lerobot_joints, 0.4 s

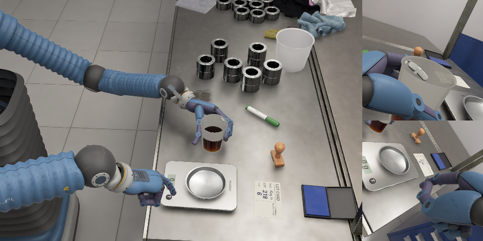R joints -12 111 21 107 105 -46 4, 692 -528 163, 0 1 -100, 94 34 0, 0, tips 35 90 107, 30 118 142, 5 30 68, -9 28 61. L joints 55 8 -41 88 37 -39 70, 877 -202 54, 11 -92 -37, -99 -5 -15, 82, tips 15 9 142, 22 -89 142, 6 -87 142, -11 -88 137. Torso joints 226. Camera 771 -1153 1052, 1 72 -69, 100 -2 -1
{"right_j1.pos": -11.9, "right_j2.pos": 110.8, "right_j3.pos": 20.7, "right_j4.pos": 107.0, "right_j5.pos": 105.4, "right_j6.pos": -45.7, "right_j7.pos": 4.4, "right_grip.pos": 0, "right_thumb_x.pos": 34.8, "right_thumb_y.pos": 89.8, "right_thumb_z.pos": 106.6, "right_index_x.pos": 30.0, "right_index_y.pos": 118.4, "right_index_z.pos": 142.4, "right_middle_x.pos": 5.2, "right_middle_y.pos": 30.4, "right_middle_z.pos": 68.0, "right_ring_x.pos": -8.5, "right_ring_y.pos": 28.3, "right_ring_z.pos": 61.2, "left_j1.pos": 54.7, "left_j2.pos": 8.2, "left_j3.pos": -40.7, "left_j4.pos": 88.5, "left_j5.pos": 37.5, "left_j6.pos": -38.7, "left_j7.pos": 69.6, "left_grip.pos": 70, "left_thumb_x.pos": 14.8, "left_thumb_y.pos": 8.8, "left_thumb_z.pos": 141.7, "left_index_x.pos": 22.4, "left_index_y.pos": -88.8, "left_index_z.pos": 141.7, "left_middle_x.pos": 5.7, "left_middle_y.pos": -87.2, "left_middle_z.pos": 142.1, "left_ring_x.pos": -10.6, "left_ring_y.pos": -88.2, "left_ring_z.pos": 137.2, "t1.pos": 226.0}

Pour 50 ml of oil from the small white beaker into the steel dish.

{"right_j1.pos": -11.8, "right_j2.pos": 110.7, "right_j3.pos": 20.6, "right_j4.pos": 107.0, "right_j5.pos": 105.4, "right_j6.pos": -45.7, "right_j7.pos": 4.4, "right_grip.pos": 0, "right_thumb_x.pos": 35.1, "right_thumb_y.pos": 89.2, "right_thumb_z.pos": 106.5, "right_index_x.pos": 30.0, "right_index_y.pos": 118.3, "right_index_z.pos": 142.4, "right_middle_x.pos": 5.2, "right_middle_y.pos": 30.4, "right_middle_z.pos": 67.8, "right_ring_x.pos": -8.5, "right_ring_y.pos": 28.4, "right_ring_z.pos": 61.2, "left_j1.pos": 58.6, "left_j2.pos": 7.9, "left_j3.pos": -41.9, "left_j4.pos": 88.9, "left_j5.pos": 36.7, "left_j6.pos": -43.2, "left_j7.pos": 68.5, "left_grip.pos": 57, "left_thumb_x.pos": 15.3, "left_thumb_y.pos": -4.1, "left_thumb_z.pos": 144.8, "left_index_x.pos": 22.5, "left_index_y.pos": -80.5, "left_index_z.pos": 141.7, "left_middle_x.pos": 5.8, "left_middle_y.pos": -81.8, "left_middle_z.pos": 141.1, "left_ring_x.pos": -10.4, "left_ring_y.pos": -84.5, "left_ring_z.pos": 137.2, "t1.pos": 226.2}
